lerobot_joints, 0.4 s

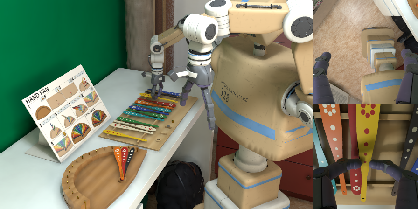R joints 70 111 -107 80 -53 14 -156, 60 -704 758, 0 0 -100, -78 -63 0, 12, tips 0 -15 130, 0 13 130. L joints 165 0 -145 84 -50 77 -106, 373 167 1168, 0 0 -100, 0 -100 0, 126, tips 0 75 146, 0 -74 147. Torso joints 437. Base. Camera 887 960 1678, -39 -80 -46, -90 44 0
{"right_j1.pos": 69.7, "right_j2.pos": 111.1, "right_j3.pos": -107.1, "right_j4.pos": 80.1, "right_j5.pos": -53.0, "right_j6.pos": 13.7, "right_j7.pos": -156.5, "right_grip.pos": 9, "right_thumb_x.pos": 0.0, "right_thumb_y.pos": -15.1, "right_thumb_z.pos": 129.8, "right_index_x.pos": 0.0, "right_index_y.pos": 13.4, "right_index_z.pos": 129.9, "left_j1.pos": 164.7, "left_j2.pos": -0.1, "left_j3.pos": -144.9, "left_j4.pos": 83.7, "left_j5.pos": -50.3, "left_j6.pos": 77.1, "left_j7.pos": -105.8, "left_grip.pos": 100, "left_thumb_x.pos": 0.0, "left_thumb_y.pos": 74.6, "left_thumb_z.pos": 146.0, "left_index_x.pos": 0.0, "left_index_y.pos": -74.0, "left_index_z.pos": 146.6, "t1.pos": 436.6, "forward.pos": 0.0, "left.pos": 0.0, "turn_left.pos": 0.0}

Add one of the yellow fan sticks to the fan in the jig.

{"right_j1.pos": 71.3, "right_j2.pos": 109.8, "right_j3.pos": -94.1, "right_j4.pos": 100.5, "right_j5.pos": -65.1, "right_j6.pos": 2.6, "right_j7.pos": -130.1, "right_grip.pos": 0, "right_thumb_x.pos": 0.0, "right_thumb_y.pos": -12.7, "right_thumb_z.pos": 128.4, "right_index_x.pos": 0.0, "right_index_y.pos": 9.2, "right_index_z.pos": 128.4, "left_j1.pos": 164.6, "left_j2.pos": -0.1, "left_j3.pos": -144.9, "left_j4.pos": 83.6, "left_j5.pos": -50.3, "left_j6.pos": 77.1, "left_j7.pos": -105.7, "left_grip.pos": 100, "left_thumb_x.pos": 0.0, "left_thumb_y.pos": 74.6, "left_thumb_z.pos": 146.0, "left_index_x.pos": 0.0, "left_index_y.pos": -74.0, "left_index_z.pos": 146.6, "t1.pos": 436.5, "forward.pos": 0.1, "left.pos": 0.0, "turn_left.pos": 0.0}
